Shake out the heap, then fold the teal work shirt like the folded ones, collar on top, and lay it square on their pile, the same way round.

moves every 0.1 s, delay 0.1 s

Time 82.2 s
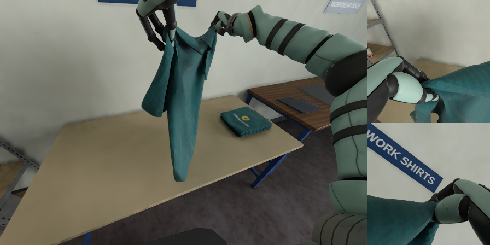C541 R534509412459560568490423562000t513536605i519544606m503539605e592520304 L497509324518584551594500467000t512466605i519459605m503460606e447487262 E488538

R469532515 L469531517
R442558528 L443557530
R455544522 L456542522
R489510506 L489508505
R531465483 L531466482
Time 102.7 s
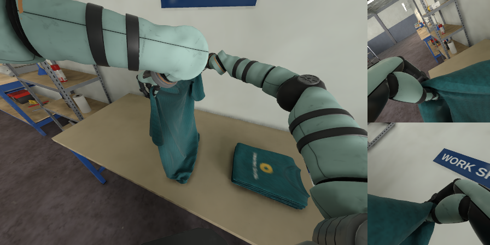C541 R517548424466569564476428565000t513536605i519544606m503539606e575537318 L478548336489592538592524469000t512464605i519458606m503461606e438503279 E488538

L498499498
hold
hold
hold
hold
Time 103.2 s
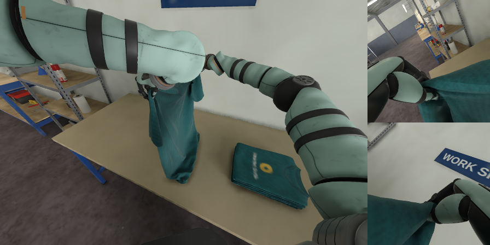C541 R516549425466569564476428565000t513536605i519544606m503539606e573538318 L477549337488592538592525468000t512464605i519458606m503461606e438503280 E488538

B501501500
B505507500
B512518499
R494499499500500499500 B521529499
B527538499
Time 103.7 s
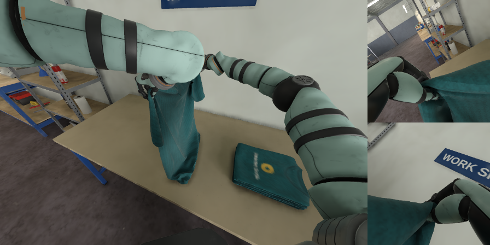C540 R515548425465569564477428565000t513536605i519544606m503539606e570538319 L476548337487592538591526468000t512463605i519458606m503461606e434504281 E488538

R489501502 B531544499
B532546499
B529542499
B524534500
B517524500
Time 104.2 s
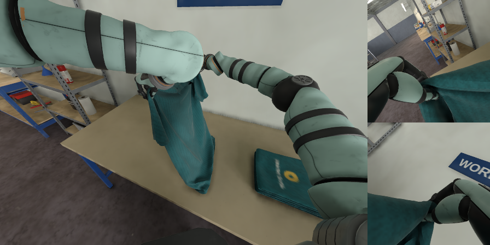C541 R516549425467570563475429566000t513536605i519544606m503539606e576537317 L477549337489592537592524468000t512463605i519458606m503461606e440503279 E488538

B508512500
hold
hold
hold
hold
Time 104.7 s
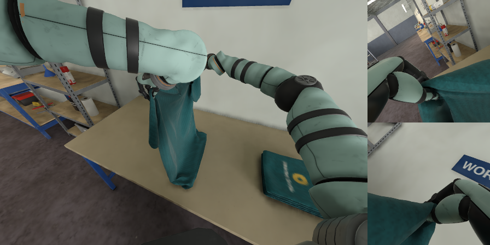C540 R516548425466569564476428565000t513536605i519544606m503539606e574537318 L477549336488592538592525468000t512463605i519458606m503461606e438503280 E488538

hold
hold
hold
hold
hold
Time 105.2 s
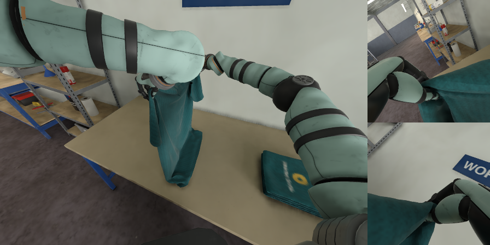C541 R516549425466570564476428566000t513536605i519544606m503539606e574537318 L477549337488592538592524468000t512463605i519458606m503461606e438503279 E488538

hold
hold
hold
hold
hold
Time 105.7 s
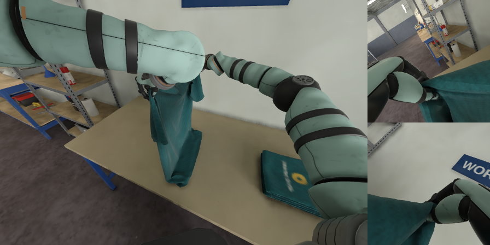C541 R516549425466569564476428565000t513536605i519544606m503539606e573538318 L477549337488592538592525468000t512463605i519458606m503461606e438503280 E488538

hold
hold
hold
hold
hold
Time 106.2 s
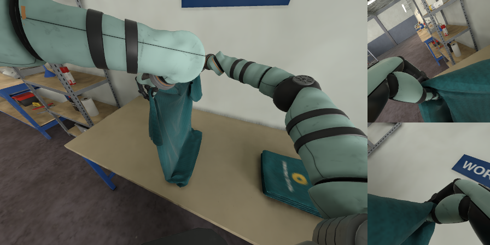C540 R516549425466569564476428565000t513536605i519544606m503539606e573537318 L477549337488592538592525468000t512463605i519457606m503461606e438503280 E488538

hold
hold
hold
hold
hold
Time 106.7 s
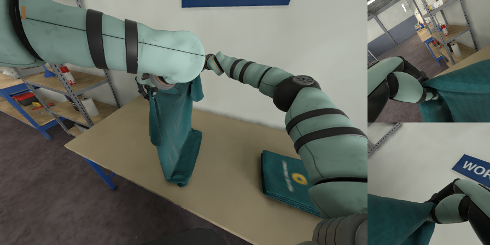C541 R516549425466569564476428565000t513536605i519544606m503539606e573537318 L477549337488592538592525468000t512463605i519457606m503461606e438503280 E488538

hold
hold
hold
hold
hold
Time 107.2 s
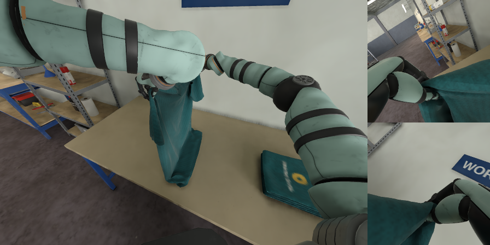C541 R516549425466569564476428565000t513536605i519544606m503539606e573537318 L477549337488592538592525468000t512463605i519457606m503461606e438503280 E488538

hold
hold
hold
hold
hold
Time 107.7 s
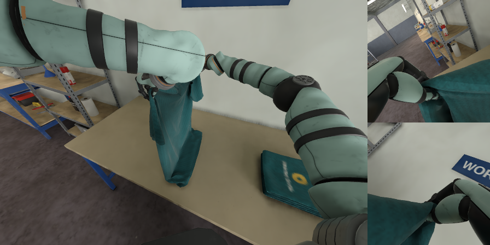C541 R516549425466569564476428565000t513536605i519544606m503539606e573537318 L477549337488592538592525468000t512463605i519457606m503461606e438503280 E488538

hold
hold
hold
hold
hold
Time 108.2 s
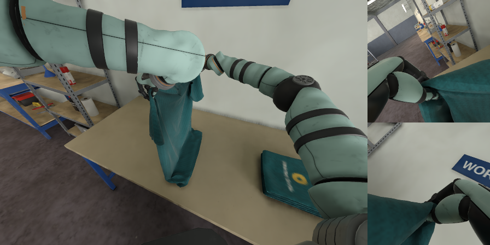C541 R516549425466569564476428565000t513536605i519544606m503539606e573537318 L477549337488592538592525468000t513463605i519457606m503461606e438503280 E488538

hold
hold
hold
hold
hold
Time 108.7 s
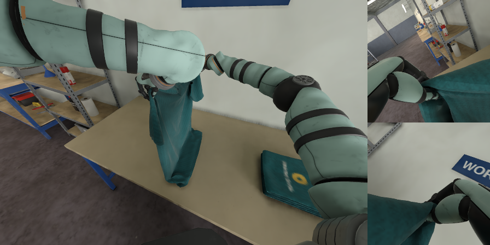C541 R516549425466569564476428565000t513536605i519544606m503539606e573537318 L477549337488592538592525468000t513463605i519457606m503462606e438503280 E488538

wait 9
R499499497 L499499498
R499502497e498505501 L499502498e500505502
R499508498e499510502 L499508499e500509502
R499515498e500517503 L499514500e500515502
R499519499e502522504 L499518500e500519503
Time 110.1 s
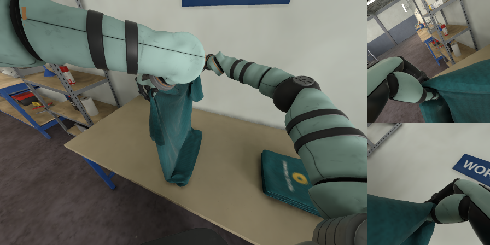C541 R516549425466569564476428566000t513536605i519544606m503539606e574538318 L477550336488592538592525468000t513463605i519457606m503462605e438503280 E488538

R499524499e503527505 L499523499e499521504
R498523498500500500500e504527505 L499523499e499520504
R498522497e503525505 L499522498499500500500e499520504
R499520497e503524505 L499520498e499520504
R499518497e503523505 L499518498e499520504
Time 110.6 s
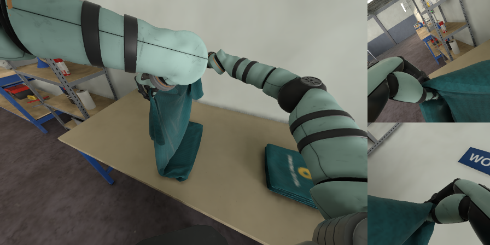C543 R516551421467570563476429566000t513536605i519544606m503539606e577540316 L478551333488592537592524468000t513463605i519457606m503462605e439501277 E488538

R499519498e503524505 L499518498e499520505
R499518498e503523505 L499518499e499519505
R499517498e503521505 L499517499e499518504
R499518498e503522505 L499518498e499519504
R499519498e503524506 L499518498e499520505
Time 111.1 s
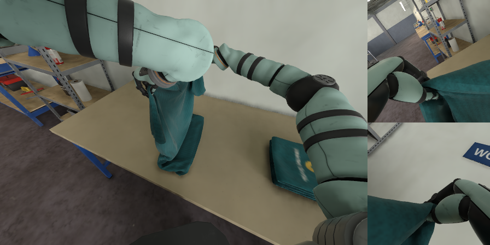C545 R518550416467570563476429566000t513536605i519544606m503539606e582539313 L479549327488592537591524468000t513463605i519457606m503462605e440499274 E488538

R499518498e503523506 L499518498e499520505
R499519498e504524506 L499519498e499520505
R499519498e504525506 L499520498e499520505
R500517498e504525506 L499519499e499520505
R499517497e504525506 L499518498e499519505
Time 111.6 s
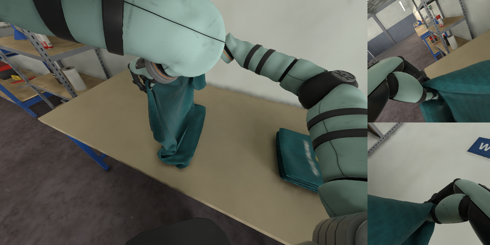C548 R520547409467570564476429566000t513536605i519544606m503539606e587538308 L480546320488592537591524468000t513463605i519457606m503462605e441494269 E488538

R499516497e504524506 L499517497e500518504
R499513497e503522506 L500514497e500518503
R500508497i495472484e503519506 L500509497501500500500e499516502
R499502496e502513504 L500504497e500510501
R499497496 L499499497
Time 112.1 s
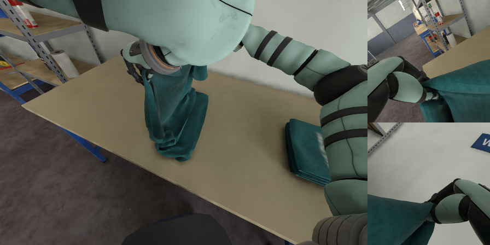C552 R522541400467570564476429566000t513536605i519544606m503539606e592536303 L482541312489592537591525467000t513463605i519457606m503462605e442488261 E488538

hold
hold
hold
hold
hold
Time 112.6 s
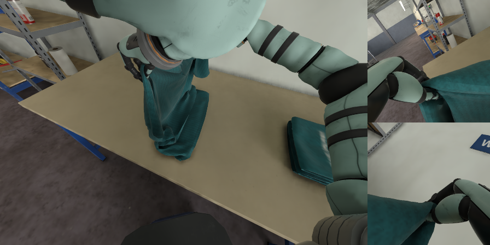C552 R522539399467569564476428566000t513536605i519544606m503539606e593535302 L482539311488592538591525468000t513463605i519457606m503462605e442487261 E488538

hold
B501501500
B505506500
B512516500
B520527500
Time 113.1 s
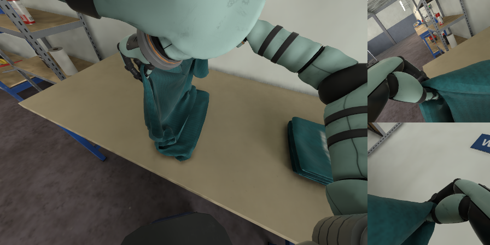C552 R522539399467569564477428566000t513536605i519544606m503539606e592535303 L482539311488592538591525468000t513463605i519457606m503462605e441487261 E488538

B527536500
R493500501 B532542500
L498499499 B535546500
B536547500
B534545500
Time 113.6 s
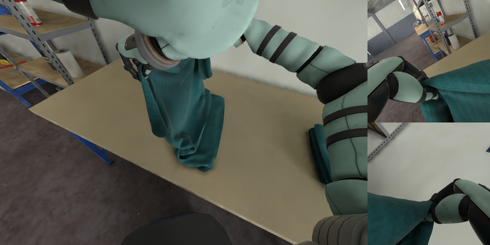C552 R521540399467570564476429566000t513536605i519544606m503539606e593535302 L482540311489592538591524468000t513463605i519457606m503462605e442487260 E488538

B530540501
B525533501
B518523500
B509512500
hold
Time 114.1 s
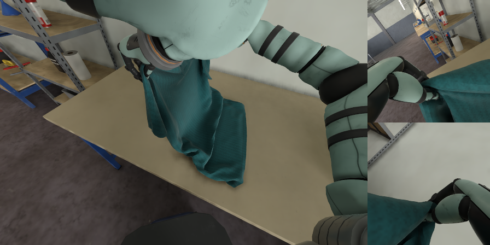C552 R522539398467570564476429566000t513536605i519544606m503539606e595535301 L483540311489592538591524468000t513463605i519457606m503462605e444487259 E488538

hold
hold
hold
hold
hold
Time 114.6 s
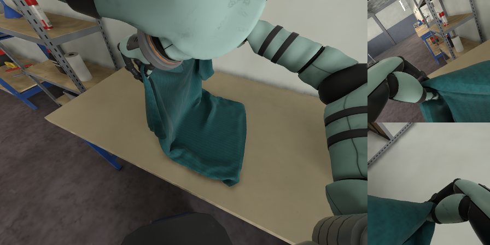C552 R522539399467569564477428566000t513536605i519544606m503539606e592535303 L482539311488592538591525468000t513463605i519457606m503462605e442487261 E488538

hold
hold
hold
hold
hold
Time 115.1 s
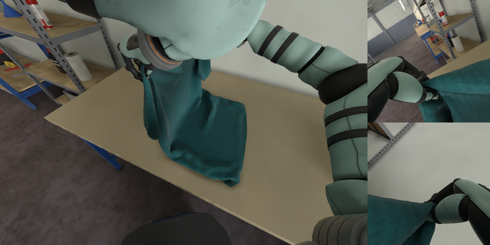C552 R522539399467570564477428566000t513536605i519544606m503539606e593535302 L483539311488592538591525468000t513463605i519457606m503462605e442487260 E488538

hold
hold
hold
hold
hold
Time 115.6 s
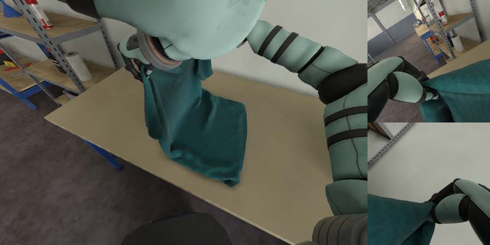C552 R522540399467570564476429566000t513536605i519544606m503539606e593535302 L482540311488592538591525468000t513463605i519457606m503462605e442487260 E488538

hold
hold
hold
hold
hold
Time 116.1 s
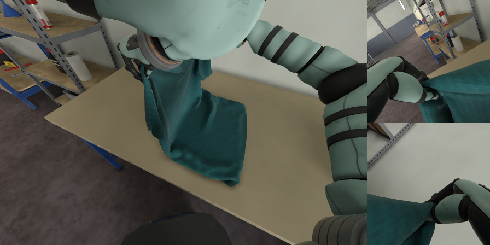C552 R522540399467570564476429566000t513536605i519544606m503539606e593535302 L482540311488592538591525468000t513463605i519457606m503462605e442487260 E488538

hold
hold
hold
hold
hold
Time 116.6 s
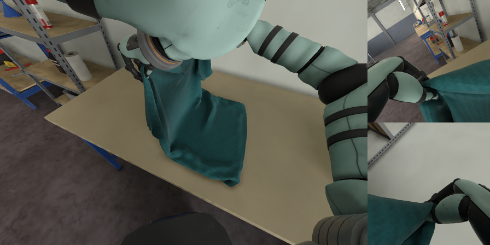C552 R522540399467570564476429566000t513536605i519544606m503539606e593535302 L482540311488592538591525468000t513463605i519457606m503462605e442487260 E488538

hold
hold
hold
hold
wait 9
R500498497 L500498498 B501501500
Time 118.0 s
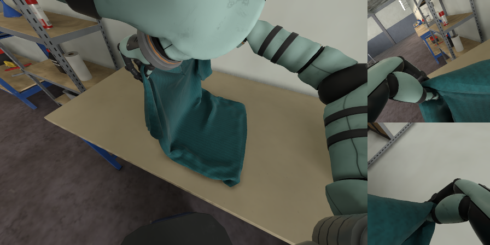C552 R522540399467570564476429566000t513536605i519544606m503539606e593535302 L482540311488592538591525468000t513463605i519457606m503462605e442487260 E488538

R502498497 L502498497 B502502500
R502498497 L502499497 B502503500
R503498497 L503499497 B502504500
R504498496 L504498496 B503505500
R505498495 L505498495 B504506500
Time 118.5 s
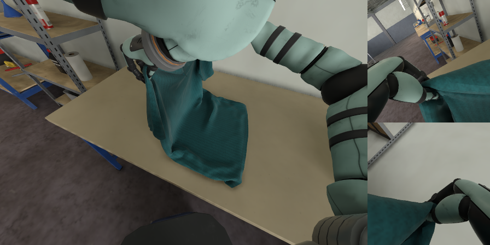C552 R524539398467570564477429566000t513536605i519544606m503539606e594535301 L484540310488592538591525468000t513463605i519457606m503462605e444487260 E488538

R506498495 L506499496 B505506500
R507498496 L507498496 B505506500
R507499496 L508498495 B505507500
R508499494 L508499494 B505508500
R508498493 L507498494 B506508500
